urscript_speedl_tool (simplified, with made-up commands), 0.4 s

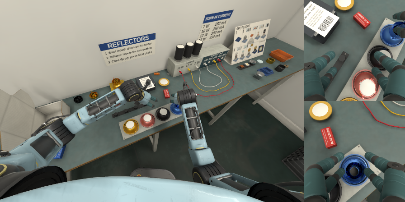R 173 567 408, 12 84 53, 98 0 -22, 39, tips 19 -27 131, 19 28 131, -19 28 131, -19 -28 131. L -21 536 390, 30 85 43, 82 0 -57, 74, tips 19 45 131, 19 -45 131, -19 -45 131, -19 45 131. Base. Camera 1456, 0 82 58, 100 0 0

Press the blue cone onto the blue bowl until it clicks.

right: speedl(in_tool([-0.005, -0.001, 0.008, 0.00, 0.00, 0.00]), a=5)
right: rq_move(166)
right: set_thumb([0.000, 0.000, 0.000])
right: set_index([0.000, 0.000, 0.000])
right: set_middle([0.000, 0.000, 0.000])
right: set_ring([0.000, 0.000, 0.000])
left: speedl(in_tool([0.000, 0.000, 0.000, 0.00, 0.00, 0.00]), a=5)
left: rq_move(86)
left: set_thumb([0.000, 0.000, 0.000])
left: set_index([0.000, 0.000, 0.000])
left: set_middle([0.000, 0.000, 0.000])
left: set_ring([0.000, 0.000, 0.000])
set_base([0.000, 0.000, 0.000])
